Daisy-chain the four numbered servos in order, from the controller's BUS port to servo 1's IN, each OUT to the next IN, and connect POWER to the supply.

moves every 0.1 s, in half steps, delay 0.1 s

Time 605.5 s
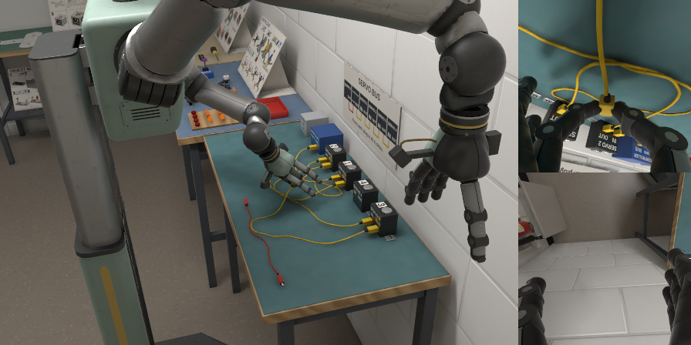C530 R562613406499600500476500597126t500425645i523574647m500574647r477574647e488523419 L513705591545583532427513568009t500516644i523422645m500490646r477422645e439641640

L545498470497534499500
L544496468497536499500
L545496470497536499500
L546498469496536501500
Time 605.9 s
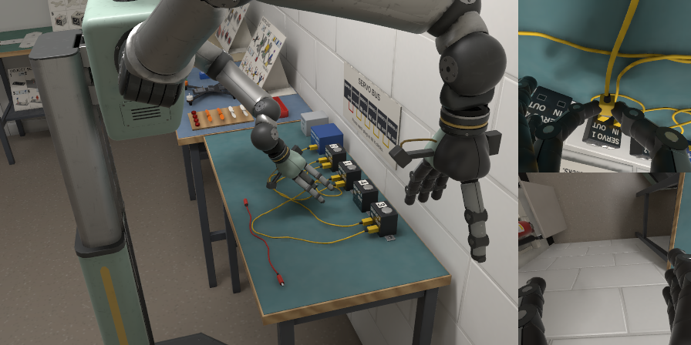C530 R562613406499600500476500597126t500425645i523574647m500574647r477574647e488522419 L524705584553583518448514584009t500516644i523422645m500490646r477422645e458626646

L549502470498536501500
L554512479505530502500
L559522486512522504500
L547528496514512504500
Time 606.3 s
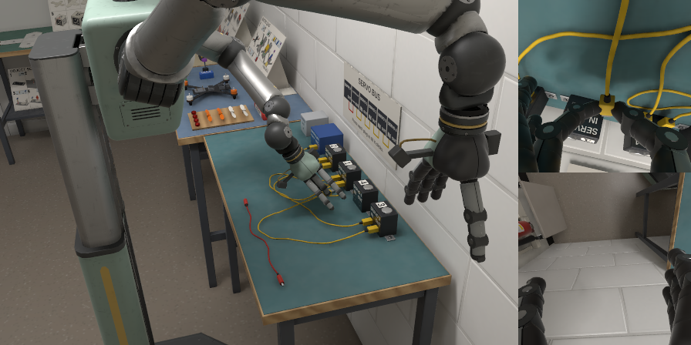C530 R562613406499600500476500597126t500425645i523574647m500574647r477574647e488522419 L536707578555584506471513595009t500516644i523422645m500490646r477422645e468619644

L535526505514504504500
L516516505509500501500
Lt500471485m500543467r500501501
L496498501500500500500t500476488i500502501m500538474r500503501
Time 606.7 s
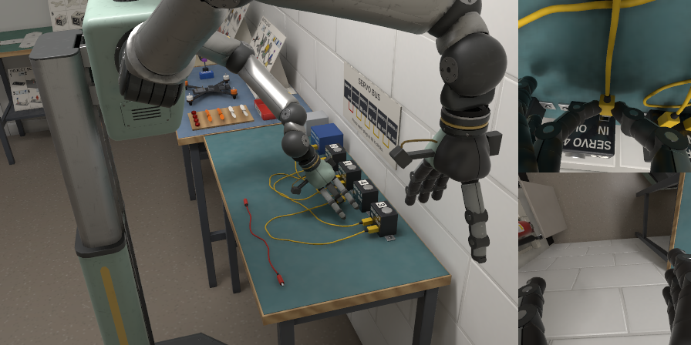C530 R562613406499600500476500597126t500425645i523574647m500574647r477574647e488522419 L544712578553584511476503597009t500516644i523422645m500490646r477422645e474620637

L496498501t500481492i500505502m500531481r500505502
Lt500486495i500503501m500525486r500503501
Li500501500r500500501
Lt500485494i500498499r500498499
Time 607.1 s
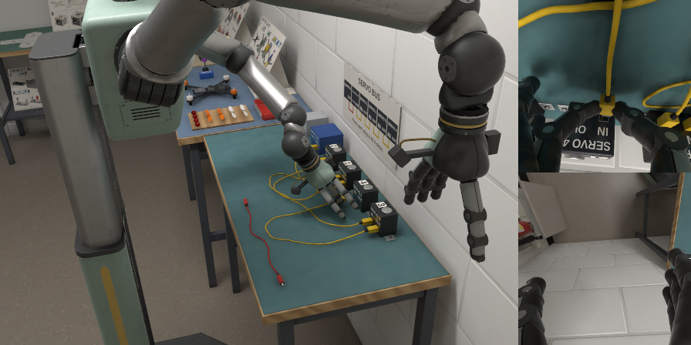C530 R562613406499600500476500597126t500425645i523574647m500574647r477574647e488522419 L544712578553584511476503597009t500517645i523426646m500490646r477425646e474620637

L501498504498502501500
L508498506496504501500
L515498506496504501500
L514498504496504501500
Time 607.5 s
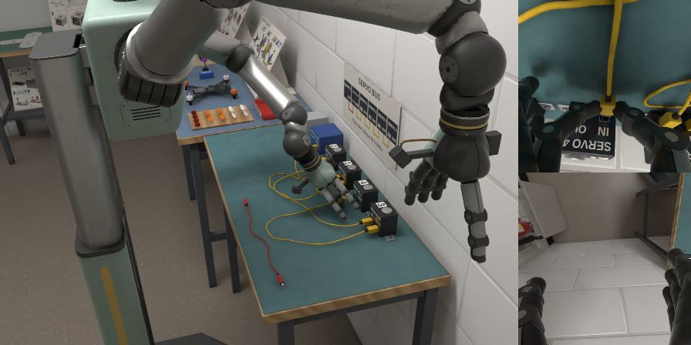C530 R562613406499600500476500597126t500425645i523574647m500574647r477574647e488522419 L545712578552585509477504597010t500518645i523424646m500490646r477424646e474620637

L512498504
L513498506e511490496
L514498504e513492494
L514498504
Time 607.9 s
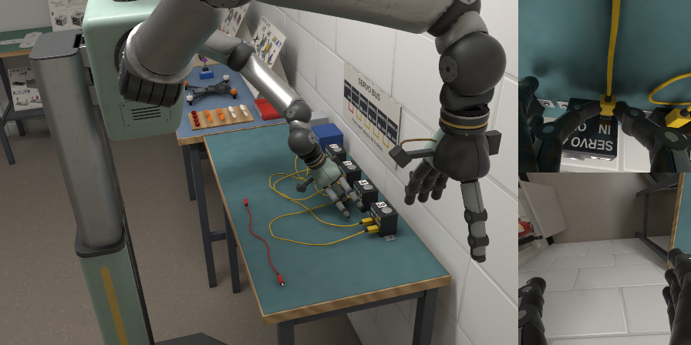C530 R562613406499600500476500597126t500425645i523574647m500574647r477574647e488522419 L548712579552585507479505598010t500518645i523424646m500490646r477424645e475618637

L513498506
L517498507t500480491i500498500m500529482r500499500
L517500507t500477489m500533478
L522498507499500498500t500474487m500537474
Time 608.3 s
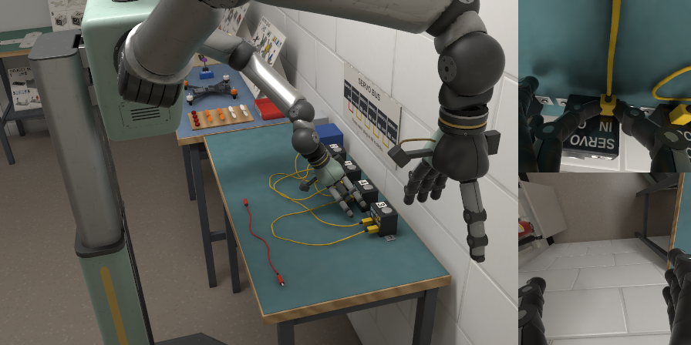C530 R562613406499600500476500597126t500425645i523574647m500574647r477574647e488522419 L551712579551586507479505598010t500518645i523423645m500490646r477423645e476618636

L522496509t500471485m500541470
Lt500468482m500544465
Lt500467481i500500499m500545463
hold
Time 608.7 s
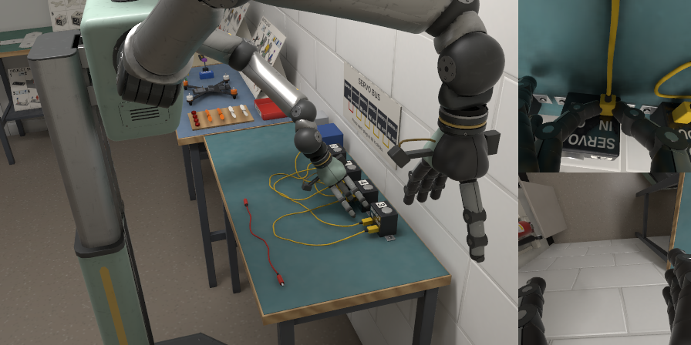C530 R562613406499600500476500597126t500425645i523574647m500574647r477574647e488523419 L552712580551586506480505598009t500517645i523422645m500490645r477422645e477618636

hold
L498498501
L487500498
L487500498
L487500498t500470484i500501501m500542468
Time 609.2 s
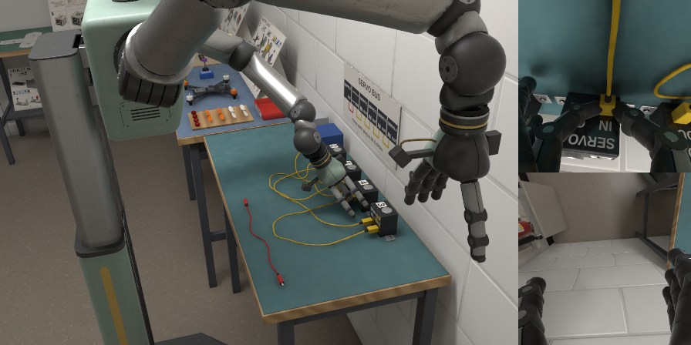C530 R562613406499600500476500597126t500425645i523574647m500574647r477574647e488523419 L552712579552585506479505598009t500517644i523422645m500490646r477422645e476618636

Lt500468481m500545463
hold
Lt500475487m500537474
L493500498t500491497i500499500m500514494
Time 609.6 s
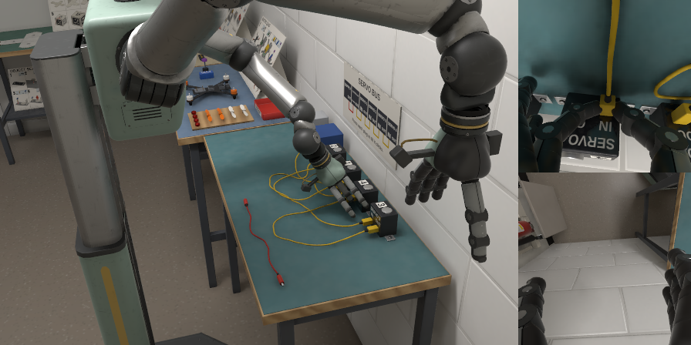C530 R562613406499600500477500597126t500425645i523574647m500574647r477574647e488522419 L552712579552585507479505598009t500517644i523423645m500490646r477422645e476618637

L496500499t500501500m500500501
Lm500499500
L496500501
Lt500500499m500500499
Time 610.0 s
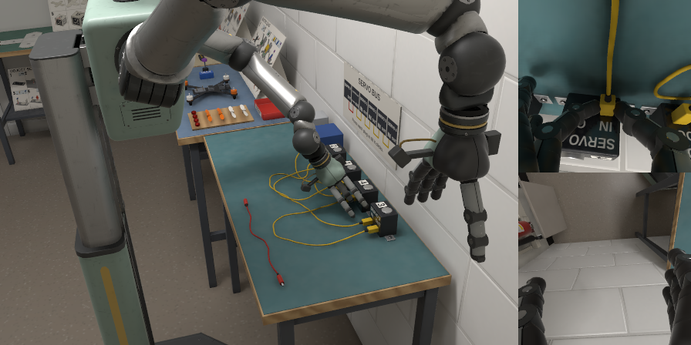C530 R562613406499600500476500597126t500425645i523574647m500574647r477574647e488522419 L551712579552585506479505598013t500519645i523421645m500488647r477422645e476618636

L496498501t500502499m500499499
L489486499m500499499
L480472498t500502500
L472464499t500501500i500499499m500499500r500498499
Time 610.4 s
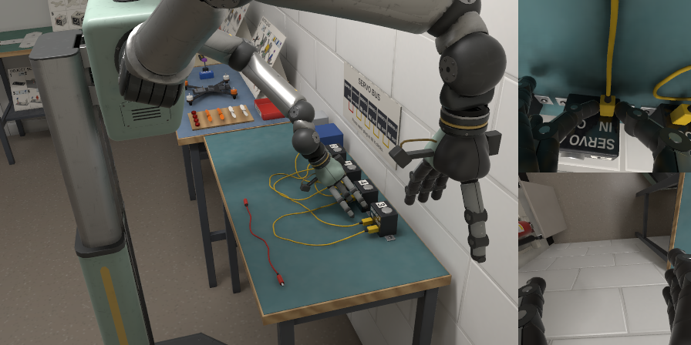C530 R562613406499600500476500597126t500425645i523574647m500574647r477574647e488523419 L550712579552585506480505598016t500520644i523421645m500487646r477422645e476618637

L467464497t500500501i500489494m500496501r500487493
L478478499t500499501i500486492r500483491
L491492499i500486492m500496501r500484490
Li500487491r500487491
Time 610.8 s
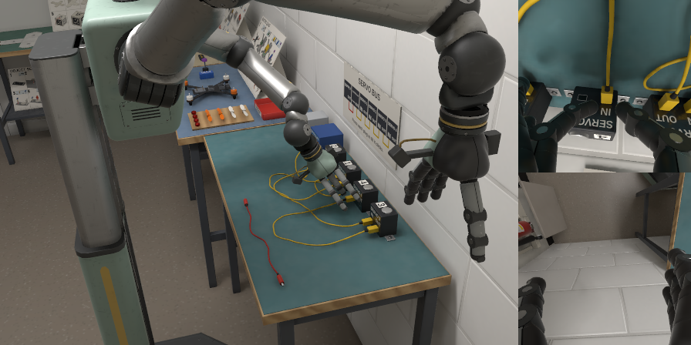C530 R562613406499600500476500597126t500425645i523574647m500574647r477574647e488522419 L545705578552585506480505598019t500521645i523413641m500484646r477412640e474617640

Lt500499500i500489492r500495496
Lr500495496
Lt500507503m500492503r500495496
Lt500525506i500498498m500474505r500496496
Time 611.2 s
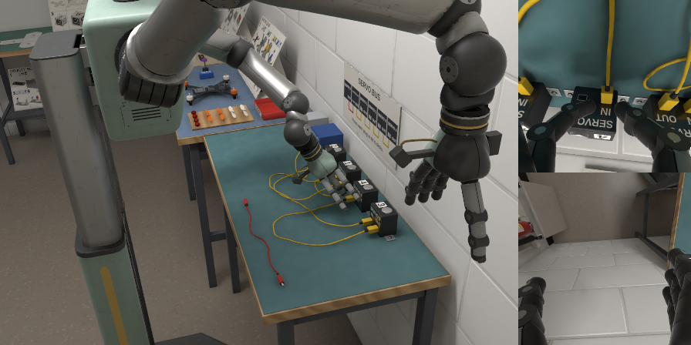C530 R562613406499600500476500597126t500425645i523574647m500574647r477574647e488523419 L545705578552585506479505598020t500520645i523400631m500482647r477402633e474617640

Lt500542504i500497497m500456503
Lt500548498m500453497r500497497
Lm500466495r500498498
Lt500523494i500496497
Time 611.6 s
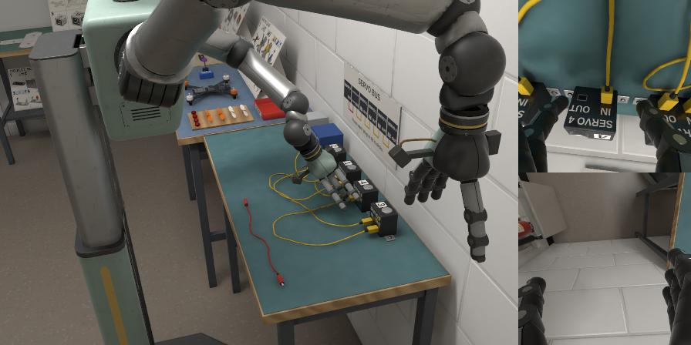C530 R562613406499600500476500597126t500425645i523574647m500574647r477574647e488522419 L545705578552585506479505598092t500553651i523400631m500444651r477401633e474617640

hold
Li500498498
L494498502500498500500t500501499m500501500r500495496
L478500503499486504500t500496499m500505499e501510489
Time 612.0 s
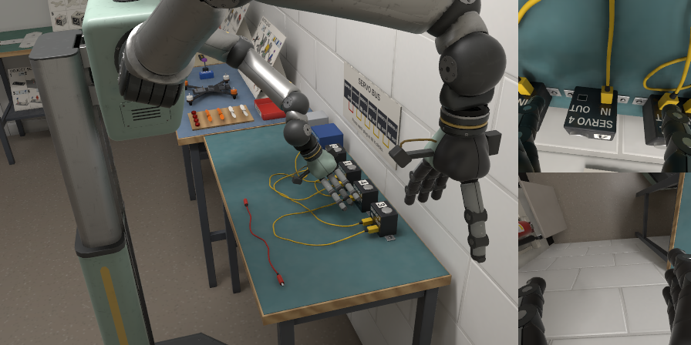C530 R562613406499600500476500597126t500425645i523574647m500574647r477574647e488522419 L545705578552585506479505598126t500574646i523397629m500427647r477402633e474617640

L459504504497474510500t500492499m500508499e496524482
L450504502495468510500t500490499m500510499
L447504506495466510500t500490500m500510500
L449502507495468510500t500491500m500510500
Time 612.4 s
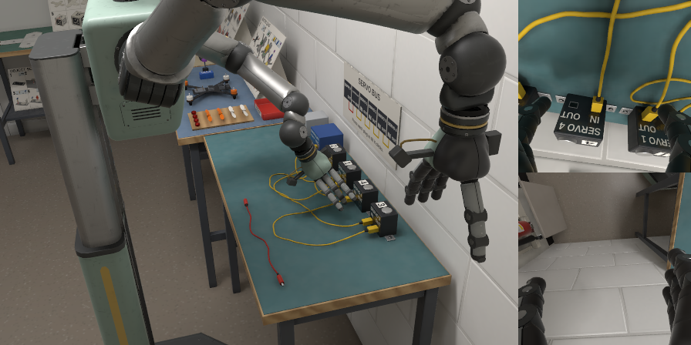C530 R562613406499600500476500597126t500425645i523574647m500574647r477574647e488522419 L538706579546588512464506593114t500567645i523397629m500435647r477399630e472622638

L451504506495468510500t500493500m500511500
L451504504495468510500t500494500m500511500e498528469
L451504504495468510500t500494500m500511500e513506476
L450502502492468509500t500493500m500512496e543462489
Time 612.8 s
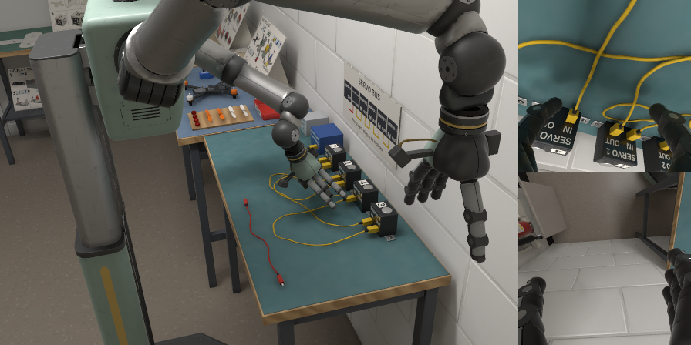C530 R562613406499600500476500597126t500425645i523574647m500574647r477574647e488522419 L527707580536592518442506581093t500558645i523397629m500448647r477398630e469629633

L451502506492468509500t500492499m500512491e553440501
L451504511492466509500t500492499m500512487e542448500
L450504509492466509500t500491498m500510488e528462501
L449502507492468507500t500491495m500510492e516476503
